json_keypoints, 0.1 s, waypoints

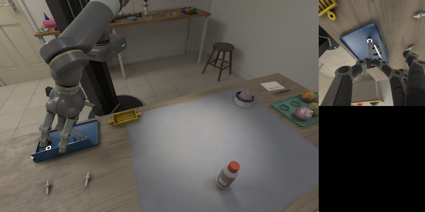R 323 -577 859, -35 -15 -93, 23 -97 7, 1, tips 0 -14 176, 30 94 176, 0 11 178, -30 94 176. Base. Camera 770 -785 1273, -27 68 -68, 94 35 -3
{"arm": {"points": [364.4, -559.1, 970.5, 320.3, -566.4, 858.6, 325.2, -587.2, 860.1], "thumb": [0.0, -14.1, 175.8], "index": [30.3, 94.3, 176.2], "middle": [0.0, 10.5, 178.1], "ring": [-30.3, 94.4, 176.1]}, "base": [0.0, 0.0, 0.000]}

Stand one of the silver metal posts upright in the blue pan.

{"arm": {"points": [379.0, -553.3, 966.5, 327.5, -564.5, 858.2, 332.2, -583.9, 859.8], "thumb": [0.0, -7.3, 173.4], "index": [30.3, 94.1, 176.1], "middle": [0.0, 1.1, 174.2], "ring": [-30.3, 94.6, 175.9]}, "base": [-0.3, 0.0, 0.000]}
